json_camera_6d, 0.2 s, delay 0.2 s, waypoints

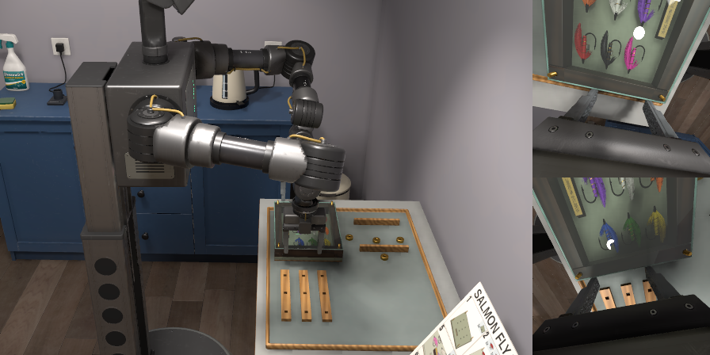R 100 194 1664, -2 87 49, 100 2 0, 80. L 99 64 1901, -2 88 48, -100 -2 -1, 80. Base. Camera 1850, 1 -88 -48
{"right": {"position": [0.100, 0.194, 1.664], "rotation": [0.004, -0.486, 0.874, 1.000, 0.015, 0.004], "gripper": 0.080}, "left": {"position": [0.099, 0.064, 1.901], "rotation": [-0.003, 0.478, -0.879, -1.000, -0.023, -0.009], "gripper": 0.080}, "base": [0.000, 0.000, 0.000]}

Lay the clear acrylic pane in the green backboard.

{"right": {"position": [0.100, 0.175, 1.649], "rotation": [0.002, -0.505, 0.863, 1.000, 0.007, 0.002], "gripper": 0.080}, "left": {"position": [0.102, 0.053, 1.897], "rotation": [-0.012, 0.467, -0.884, -1.000, -0.018, 0.004], "gripper": 0.080}, "base": [0.000, 0.000, -0.001]}
